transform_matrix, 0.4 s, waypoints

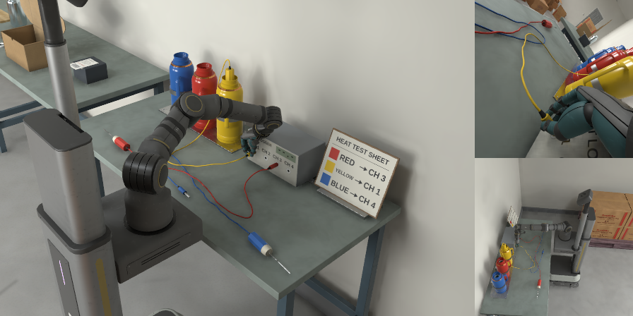R 579 147 56, 12 1 -99, -6 100 0, 8, tips 15 30 104, 18 50 106, 2 50 105. Base. Camera -561 -1078 1083, 56 64 -53, 75 -66 1
matrix: -0.991 -0.061 0.121 0.579 -0.061 0.998 0.007 0.147 -0.122 0.000 -0.993 0.056; gripper: 0.008; thumb: 0.015 0.030 0.104; index: 0.018 0.050 0.106; middle: 0.002 0.050 0.105
base: 0.000 0.000 0.000

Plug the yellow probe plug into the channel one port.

matrix: -0.990 -0.038 0.132 0.584 -0.038 0.999 0.006 0.147 -0.132 0.001 -0.991 0.055; gripper: 0.000; thumb: 0.019 0.068 0.079; index: 0.016 0.021 0.090; middle: 0.004 0.036 0.099
